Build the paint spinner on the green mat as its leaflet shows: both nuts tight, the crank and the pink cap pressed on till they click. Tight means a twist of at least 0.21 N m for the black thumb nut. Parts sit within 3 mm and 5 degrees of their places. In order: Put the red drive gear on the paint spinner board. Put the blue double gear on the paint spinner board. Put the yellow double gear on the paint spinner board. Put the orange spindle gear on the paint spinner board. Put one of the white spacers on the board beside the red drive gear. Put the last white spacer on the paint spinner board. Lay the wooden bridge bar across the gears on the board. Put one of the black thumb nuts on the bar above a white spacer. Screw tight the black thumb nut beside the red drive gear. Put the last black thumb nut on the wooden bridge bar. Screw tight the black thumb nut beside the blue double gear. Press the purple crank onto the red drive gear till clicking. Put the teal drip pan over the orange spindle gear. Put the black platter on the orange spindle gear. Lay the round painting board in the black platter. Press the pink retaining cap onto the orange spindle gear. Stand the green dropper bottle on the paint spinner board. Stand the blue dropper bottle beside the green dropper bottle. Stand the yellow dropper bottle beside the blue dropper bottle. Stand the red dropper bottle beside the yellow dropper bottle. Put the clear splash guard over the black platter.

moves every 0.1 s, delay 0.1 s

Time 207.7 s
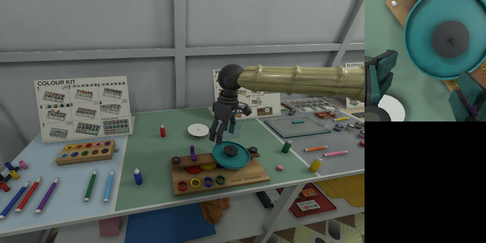C534 R537599383501600500432501427097e644534325

R477517542501509500500e469496529
R477519543501509500500e469497528
R477518543501509501500e467499528
R477518542501509501500e468501526
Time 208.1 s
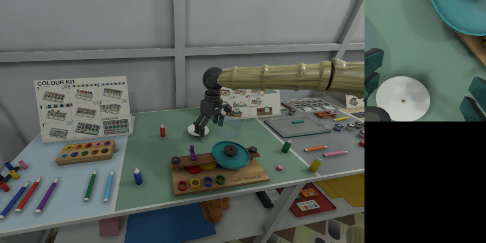C534 R526607404500600499421500438112e626531341

R479519539501509500500e468503525
R483520530502507500500e476505519
R489518519502504500500
R495510508
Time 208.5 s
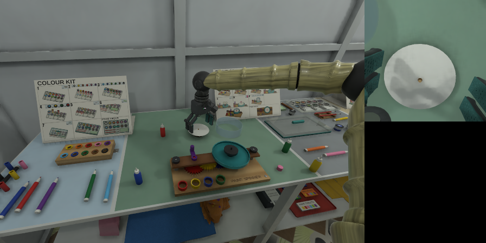C534 R519614416501600500416501446112e616532349

R499503502
hold
hold
R501504502
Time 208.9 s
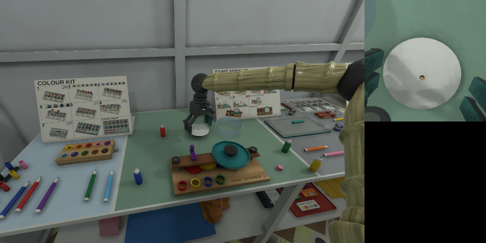C534 R518615418500600501415501447112e614533350

R502508504
R501511503
R500510501
R500508499
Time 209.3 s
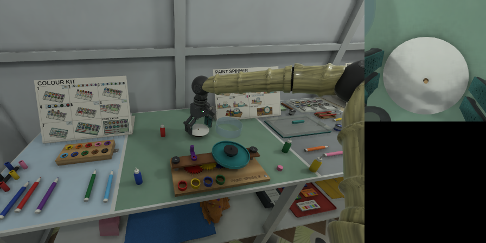C534 R519620419500600501415501447112e614534351

R500505499
hold
hold
R499500500500500500491
hold
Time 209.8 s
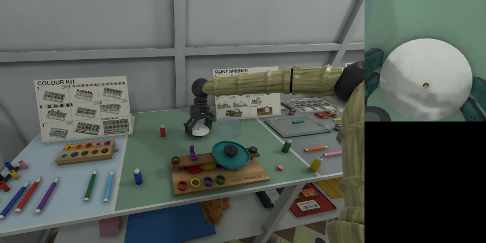C534 R519621419500600501415501447112e614535351

hold
hold
hold
hold
R501487497500501500500e504498497
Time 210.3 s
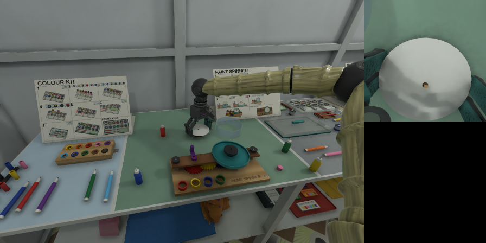C534 R519621419500600501415501447107e614535351

R503473493500502500500e508493492
R508465483500503500500e514487485
R513465473500505500500e522486478
R518471463499507500500e528489474
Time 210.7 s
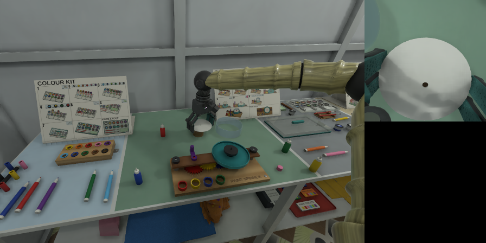C534 R521610414500600501413501450107e618532348

R521479458499509500500e532494472
R523487455499510500500e533499471
R523492454499510500500e532502471
R523495453498510499500e533506471
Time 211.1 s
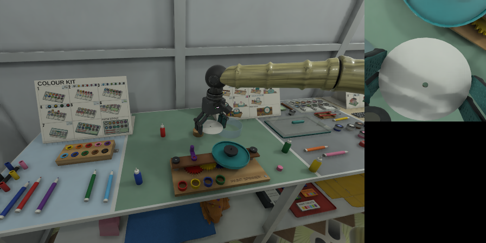C534 R530602396500600502407500462107e631529335

R523496453498509499500e532509471
R523497454499509500500e532511469
R522499456499509500500e530513470
R518504465499508499500e523514478
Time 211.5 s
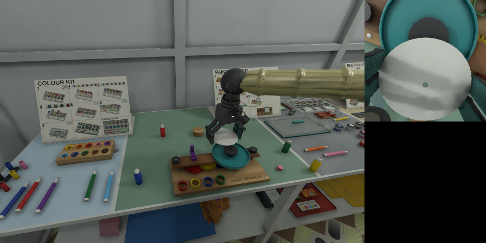C533 R541601374499600502403500477107e649535319

R512507476499505499500
R505506488
R501502495499501500500
hold
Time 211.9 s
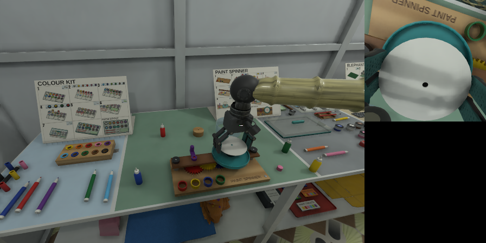C534 R545603367500600501402500482107e653538315

hold
R500502500
R500504499
R500505499
